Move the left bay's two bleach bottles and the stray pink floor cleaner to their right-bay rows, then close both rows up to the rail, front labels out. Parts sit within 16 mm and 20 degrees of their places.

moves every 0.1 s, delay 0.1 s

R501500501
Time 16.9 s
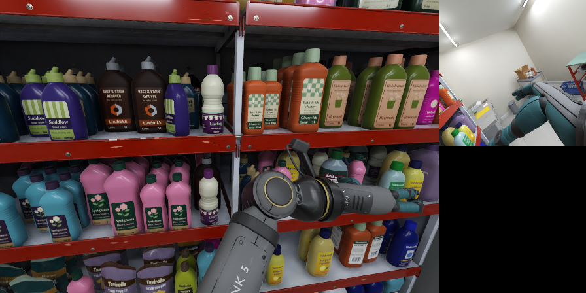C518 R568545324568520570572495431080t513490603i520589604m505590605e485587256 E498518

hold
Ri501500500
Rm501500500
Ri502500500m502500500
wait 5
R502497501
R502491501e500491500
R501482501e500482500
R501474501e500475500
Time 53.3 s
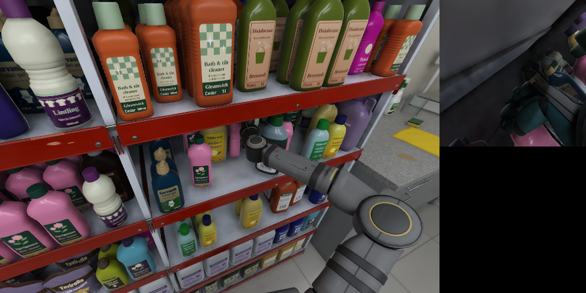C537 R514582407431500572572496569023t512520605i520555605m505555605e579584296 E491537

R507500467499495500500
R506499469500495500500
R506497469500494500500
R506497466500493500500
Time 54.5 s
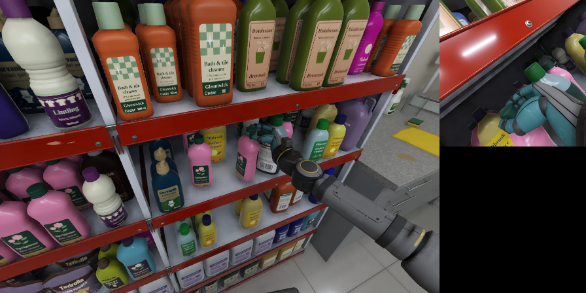C537 R526582376411500546546496589023t513520605i520555605m505555605e593590263 E491537

R510501500
R506501500500497500500
R503504500t503519495
R501507500
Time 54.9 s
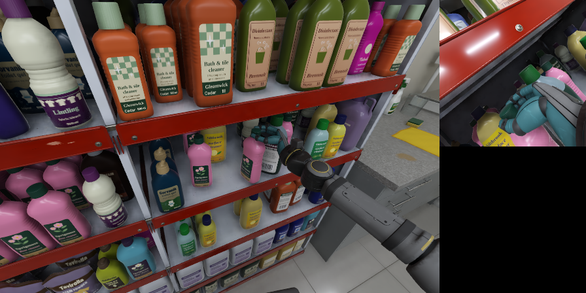C537 R529583375409500542542496591023t513520605i520555605m505555605e594592261 E491537

hold
R499502501
hold
R500501501
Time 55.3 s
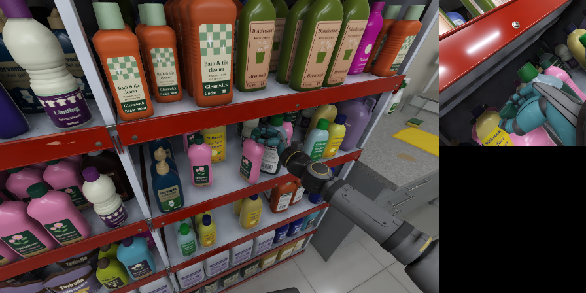C537 R529584376409500542542496591023t513519605i520555605m505555605e594593262 E491537

hold
R501502501t501514496i500493498m500494497
Rt500505499i500498499m500498499
Rt500499500i500501500m500501500
Rt500499500i499501500m500501500
Rt500498500i499501500m500501500
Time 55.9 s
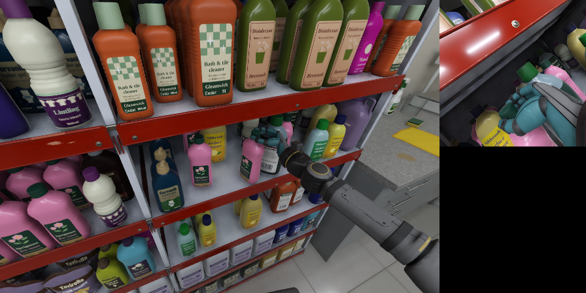C537 R529584376409500542542496591027t514517605i520557606m505557606e594594262 E491537

R500500500t499498500i499502500m500502500
Rt499495500i500507500m500507500
Rt499490500i500510500m500511500
Rt499491500
Rt499495500
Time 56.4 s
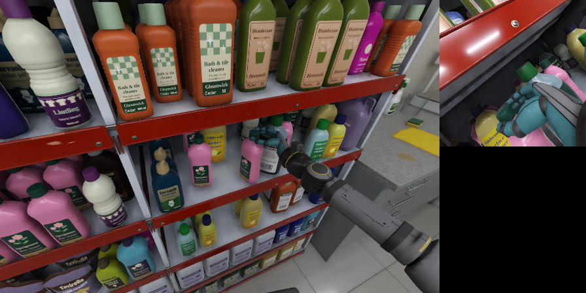C537 R529584375409500542542496591042t513510605i520565606m505564606e594594262 E491537

Rt500501500
Rm500503500
Rt500503500
R499496501500501500500
R495491500500502501500m500502499
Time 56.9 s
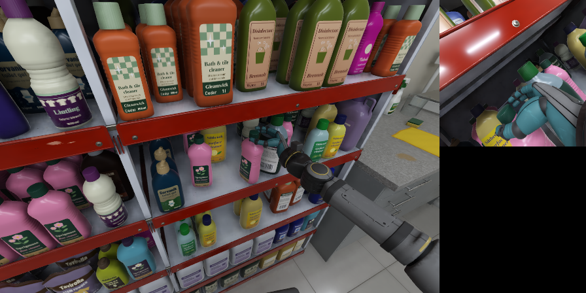C537 R528584376409500542542496591045t513510605i520568606m505568606e594593262 E491537

R489483499500504501500
R482477498500505501500t500497500i500503500m500503500
R474474500501507502500t500494500i500506500m500505501
R468476503501509503500
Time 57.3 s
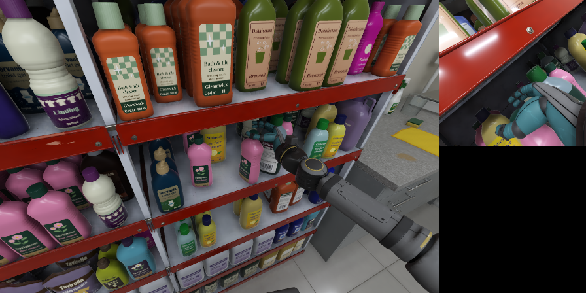C537 R523576375412499548548497588050t513508605i520571606m505572605e591586263 E491537

R463483508502510504500m500503500
R460493513503510505500e491493543
R461504519504509505500e491503554
R465513524504508506500
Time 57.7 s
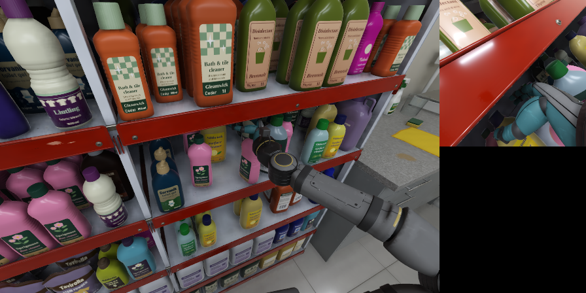C537 R509573380419492558558497581057t513504605i520574606m505575605e587583277 E491537

R473518528503506505500
R480518530503504504500
R488514525
R493509518500501501500
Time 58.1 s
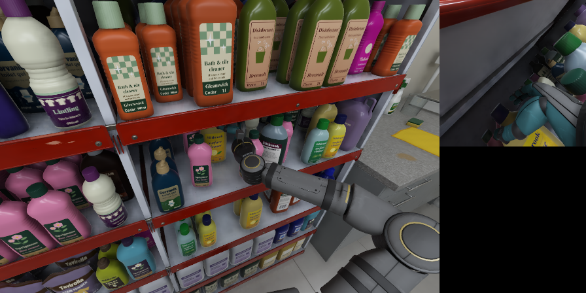C537 R501578390423486562563497578057t513504605i520574606m505575605e582586293 E491537

R497504510
hold
hold
hold
